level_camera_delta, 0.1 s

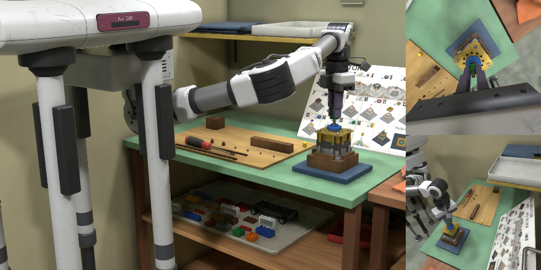R 373 350 1463, 0 100 0, 36 0 -93, 14. Base. Camera 1309, -1 27 96, 100 2 0

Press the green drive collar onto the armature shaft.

R500500500500500500510 B500500500
